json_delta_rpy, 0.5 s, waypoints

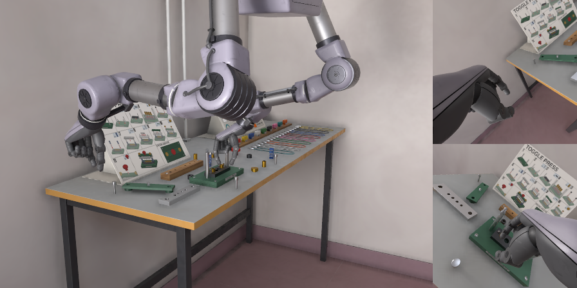R 265 -226 77, -1 9 -100, 98 18 1, 16, tips 15 25 124, 22 67 126, 5 44 71, -11 40 64, -27 38 57. L 354 301 181, -4 -14 -99, -97 26 0, 15, tips 15 -25 124, 22 -67 126, 5 -44 74, -11 -40 66, -27 -38 59. Base. Camera -474 1121 496, 49 -84 -23, -87 -50 0

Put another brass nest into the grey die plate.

{"right": {"position": {"x": -38.5, "y": -99.1, "z": -10.4}, "rotation": {"roll": -0.2, "pitch": 0.1, "yaw": 8.4}, "grip": 0.17, "thumb": {"thumb_x": 0.1, "thumb_y": -0.1, "thumb_z": 0.0}, "index": {"index_x": 0.2, "index_y": 0.1, "index_z": 0.0}, "middle": {"middle_x": 0.0, "middle_y": 0.2, "middle_z": 2.9}, "ring": {"ring_x": 0.0, "ring_y": -0.1, "ring_z": 1.6}, "little": {"little_x": 0.1, "little_y": -0.4, "little_z": 2.6}}, "left": {"position": {"x": -0.1, "y": -0.7, "z": -0.2}, "thumb": {"thumb_x": 0.1, "thumb_y": -0.3, "thumb_z": 0.0}, "index": {"index_x": 0.4, "index_y": 0.0, "index_z": 0.0}, "middle": {"middle_x": 0.0, "middle_y": 0.0, "middle_z": 0.1}, "ring": {"ring_x": -0.1, "ring_y": 0.0, "ring_z": 0.1}, "little": {"little_x": 0.0, "little_y": 0.0, "little_z": 0.1}}}
